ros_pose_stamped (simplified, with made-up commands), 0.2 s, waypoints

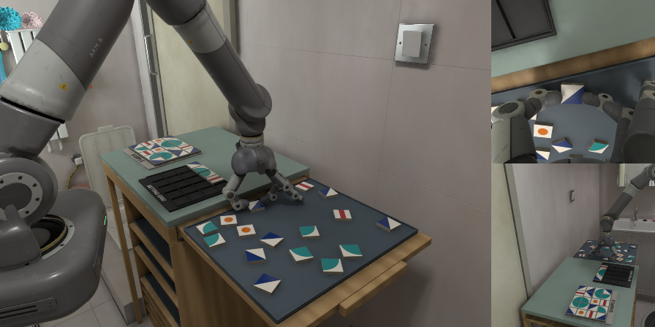R 518 255 843, 3 0 -100, 100 7 3, 32, tips 0 -30 158, 30 120 161, 0 25 160, -30 118 163. Base. Camera 285 -550 1341, 23 88 -41, 96 -27 -3
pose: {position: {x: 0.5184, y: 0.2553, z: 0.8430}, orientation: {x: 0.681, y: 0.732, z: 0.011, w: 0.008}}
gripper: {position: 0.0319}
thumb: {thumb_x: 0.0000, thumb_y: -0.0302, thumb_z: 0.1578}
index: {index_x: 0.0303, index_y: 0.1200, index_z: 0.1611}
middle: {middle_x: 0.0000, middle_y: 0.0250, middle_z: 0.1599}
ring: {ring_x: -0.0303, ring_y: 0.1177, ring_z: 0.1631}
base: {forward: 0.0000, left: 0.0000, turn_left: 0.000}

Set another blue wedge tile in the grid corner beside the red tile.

pose: {position: {x: 0.5186, y: 0.2564, z: 0.8539}, orientation: {x: 0.678, y: 0.735, z: 0.013, w: 0.012}}
gripper: {position: 0.0169}
thumb: {thumb_x: 0.0000, thumb_y: -0.0274, thumb_z: 0.1571}
index: {index_x: 0.0303, index_y: 0.1168, index_z: 0.1636}
middle: {middle_x: 0.0000, middle_y: 0.0217, middle_z: 0.1587}
ring: {ring_x: -0.0303, ring_y: 0.1194, ring_z: 0.1615}
base: {forward: 0.0001, left: 0.0000, turn_left: 0.000}
